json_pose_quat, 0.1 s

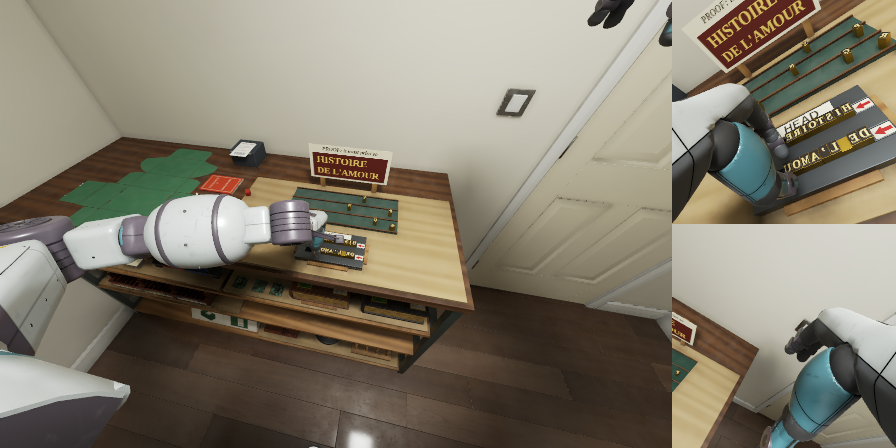R 630 -289 583, 0 0 -100, 100 0 0, 119, tips 21 -14 152, 30 130 154, 6 130 155. L 567 157 59, 0 -1 -100, -100 -8 0, 11, tips 21 -38 154, 23 -81 155, 9 -56 78. Base. Head 12 47. Camera 153 16 627, 66 14 -74, 20 -98 0
{"right": {"position": [0.630, -0.289, 0.583], "rotation": [0.000, -0.706, -0.708, -0.001], "gripper": 0.119, "thumb": [0.021, -0.014, 0.152], "index": [0.030, 0.130, 0.154], "middle": [0.006, 0.130, 0.155]}, "left": {"position": [0.567, 0.157, 0.059], "rotation": [0.002, 0.736, -0.677, 0.005], "gripper": 0.011, "thumb": [0.021, -0.038, 0.154], "index": [0.023, -0.081, 0.155], "middle": [0.009, -0.056, 0.078]}, "base": [0.000, 0.000, 0.000], "head": [0.203, 0.826]}

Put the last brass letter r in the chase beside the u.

{"left": {"position": [0.569, 0.153, 0.074], "rotation": [0.002, 0.731, -0.682, 0.005], "thumb": [0.022, -0.037, 0.154], "index": [0.023, -0.080, 0.155], "middle": [0.009, -0.055, 0.088]}}
